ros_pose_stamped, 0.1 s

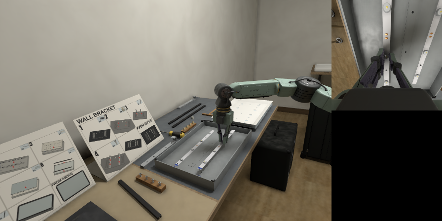R 590 517 58, 0 0 -100, 71 71 0, 12. Base. Camera -237 875 548, 94 -10 -34, -14 -99 -9
pose: {position: {x: 0.5899, y: 0.5167, z: 0.0583}, orientation: {x: 0.384, y: 0.923, z: 0.000, w: 0.001}}
gripper: {position: 0.0121}
base: {forward: 0.0000, left: 0.0000, turn_left: 0.000}

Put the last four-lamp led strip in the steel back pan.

pose: {position: {x: 0.5908, y: 0.5165, z: 0.0446}, orientation: {x: 0.384, y: 0.923, z: 0.000, w: 0.001}}
gripper: {position: 0.0002}
base: {forward: 0.0002, left: 0.0000, turn_left: 0.000}
